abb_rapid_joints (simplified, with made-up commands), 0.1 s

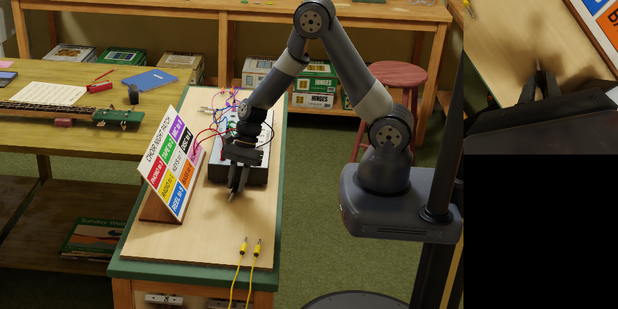R joints 13 45 102 45 38 60, 477 0 43, 16 41 -90, 94 -35 0, 24. Torso joints 529. Base. Camera 378 1486 998, 7 -87 -49, -100 -9 2
MoveAbsJ [13.5,44.9,102.4,45.0,37.9,59.6], v10, fine, tool0;
g_MoveTo 24.2;
Set_torso [529.5];
Set_base [0.0,0.0,0.0];

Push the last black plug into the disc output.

MoveAbsJ [13.4,44.9,102.3,44.8,38.0,59.9], v10, fine, tool0;
g_MoveTo 0.2;
